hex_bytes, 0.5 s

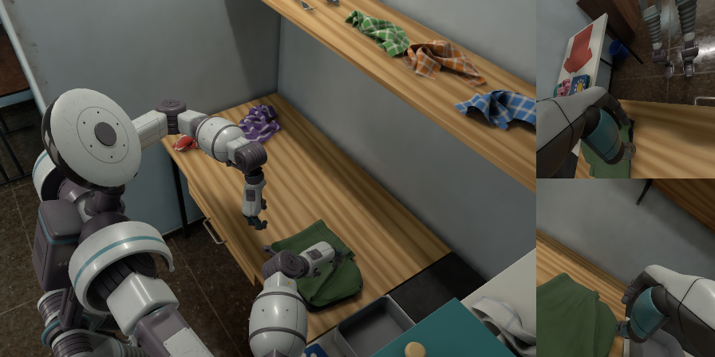R 208 1192 788, 31 93 20, 79 -36 50, 37, tips 21 29 153, 30 87 155, 6 87 154. L 5 1215 1021, 35 89 30, 18 -38 91, 38, tips 21 -29 153, 30 -87 154, 5 -87 155. Base. Camera 2212, 2 71 70, 100 -2 0

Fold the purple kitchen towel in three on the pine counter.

7E09EA7B09BC7E980BAF98008008008008008008008008008D0A5A8319608F7526AE0800800800800800800800800800800800800
